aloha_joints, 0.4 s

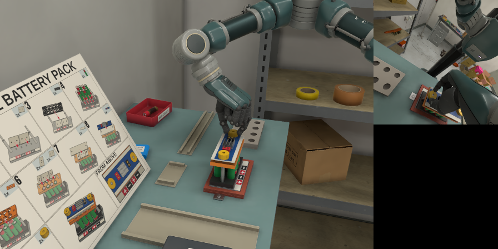R joints 111 35 -118 89 135 -101 -132, 456 -148 103, 0 -1 -100, -100 2 0, 7, tips 15 32 124, 15 63 125, 7 44 66, -10 41 58, -21 41 53. Torso joints 627. Base. Camera 289 666 517, 30 -85 -44, -94 -33 0
[1.945, 0.612, -2.062, 1.554, 2.355, -1.765, -2.304, 0.07, 0.015, 0.032, 0.124, 0.015, 0.063, 0.125, 0.007, 0.044, 0.066, -0.010, 0.041, 0.058, -0.021, 0.041, 0.053, 0.627, 0.000, 0.000, 0.000]

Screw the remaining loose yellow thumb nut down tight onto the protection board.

[1.951, 0.769, -2.061, 1.604, 2.463, -1.524, -1.864, 0.00, 0.017, 0.048, 0.119, 0.018, 0.049, 0.120, 0.007, 0.045, 0.063, -0.010, 0.041, 0.057, -0.021, 0.041, 0.051, 0.627, 0.000, 0.000, 0.000]
